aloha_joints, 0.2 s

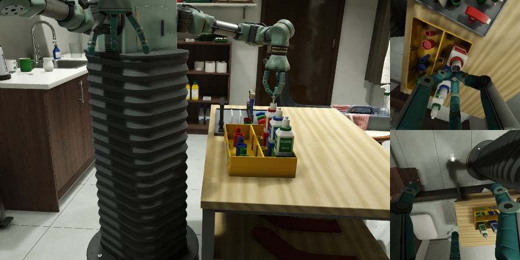R joints 112 71 -82 125 -120 140 95, 339 -344 438, 0 0 -100, 0 100 0, 142, tips 0 -82 147, 71 41 147, -71 41 147. L joints 68 57 -67 105 -136 115 98, 473 320 233, 0 -8 -100, -3 100 -8, 9, tips 0 10 147, 10 -7 147, -12 -7 148. Torso joints 488. Base. Camera 1130 -933 525, -62 72 -31, 75 66 1
[1.186, 1.000, -1.163, 1.825, -2.367, 2.008, 1.707, 0.06, 0.000, 0.010, 0.147, 0.010, -0.007, 0.147, -0.012, -0.007, 0.148, 1.961, 1.233, -1.429, 2.180, -2.100, 2.445, 1.654, 1.00, 0.000, -0.082, 0.147, 0.071, 0.041, 0.147, -0.071, 0.041, 0.147, 0.488, 0.000, 0.000, 0.000]

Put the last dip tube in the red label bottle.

[1.123, 0.992, -1.159, 1.810, -2.383, 1.945, 1.725, 0.00, 0.000, 0.002, 0.144, 0.002, -0.002, 0.142, -0.001, 0.000, 0.142, 1.961, 1.233, -1.429, 2.180, -2.100, 2.445, 1.655, 1.00, 0.000, -0.082, 0.147, 0.071, 0.041, 0.147, -0.071, 0.041, 0.147, 0.488, 0.000, 0.000, 0.000]
